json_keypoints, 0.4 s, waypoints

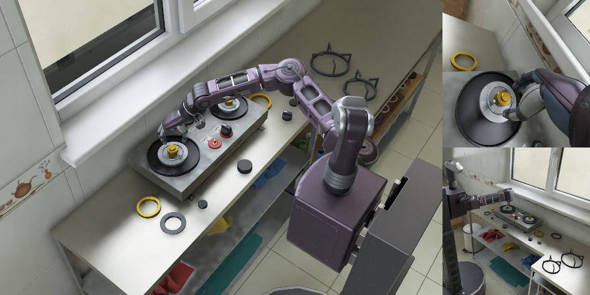R 613 -63 136, 0 0 -100, 78 62 0, 46, tips 13 10 104, 20 68 105, 5 69 106, -9 35 49, -18 34 44. Base. Camera -135 659 1232, 41 -53 -74, -79 -61 0
{"arm": {"points": [613.4, -62.7, 256.4, 587.5, -83.2, 136.4, 639.3, -41.9, 136.4], "thumb": [12.7, 9.7, 104.4], "index": [20.0, 68.4, 105.2], "middle": [5.4, 68.6, 105.5], "ring": [-8.6, 35.0, 49.3], "little": [-18.4, 33.9, 44.3]}, "base": [0.0, 0.0, 0.000]}

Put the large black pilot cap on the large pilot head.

{"arm": {"points": [579.5, -194.5, 304.0, 548.5, -209.9, 184.2, 609.1, -180.2, 183.8], "thumb": [12.6, 9.4, 104.4], "index": [20.0, 69.3, 105.1], "middle": [5.4, 69.8, 105.5], "ring": [-8.6, 33.5, 54.7], "little": [-17.5, 33.3, 47.3]}, "base": [0.0, 0.1, 0.000]}
